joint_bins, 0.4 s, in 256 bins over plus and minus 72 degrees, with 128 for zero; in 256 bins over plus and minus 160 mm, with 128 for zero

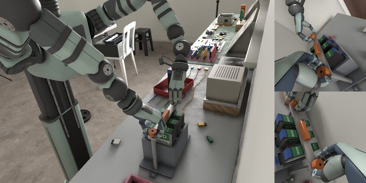R joints 128 18 24 114 11 15 -33, 506 -111 184, -2 0 -100, 89 45 -1, 22, tips 9 22 104, 18 55 105, 3 57 106, -11 50 102. L joints 120 22 26 95 -4 -25 -84, 509 89 184, -1 -1 -100, -19 98 0, 21, tips 14 -22 104, 18 -57 105, 3 -56 105, -10 -51 102. Torso joints 817. Base. Camera 758 -570 650, -46 73 -51, 87 48 -11

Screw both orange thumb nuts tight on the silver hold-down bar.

128 116 135 130 153 136 174 7 130 130 127 128 128 128 128 127 128 128 128 128 123 121 125 112 120 101 110 19 127 126 127 128 130 127 128 129 128 128 128 128 128 128 128 128
